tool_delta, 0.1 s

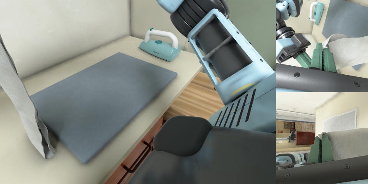R -287 3 294, -82 42 -39, 14 81 57, 3. L -217 -6 208, 39 51 77, -31 86 -41, 3. Head -52 40. Camera 1300, 0 64 77, 100 0 0

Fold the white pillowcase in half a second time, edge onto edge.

R498534484490495500502 L506504538505499499503
